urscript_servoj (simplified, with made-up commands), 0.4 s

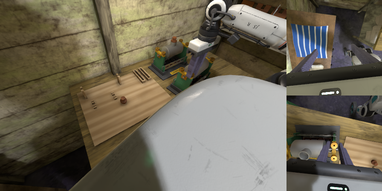R joints 102 109 -92 113 -90 99 -164, 265 -538 163, 0 0 -100, 20 98 0, 33. L joints -35 128 38 86 120 -89 19, 466 398 295, 0 0 -100, 0 -100 0, 128. Torso joints 386. Base. Head -46 50. Camera 123 -55 531, 45 -46 -77, -72 -70 0
right: servoj([1.7749, 1.9081, -1.6142, 1.9808, -1.5724, 1.7344, -2.8622])
right: rq_move(188)
left: servoj([-0.6031, 2.2302, 0.6668, 1.5024, 2.1011, -1.5618, 0.3307])
left: rq_move(0)
set_torso([0.386])
set_base([0.000, 0.000, 0.0000])
set_head([-0.8020, 0.8741])

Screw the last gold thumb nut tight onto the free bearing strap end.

right: servoj([1.7733, 1.9081, -1.6128, 1.9808, -1.5719, 1.7339, -2.8798])
right: rq_move(230)
set_base([0.000, 0.000, -0.0003])
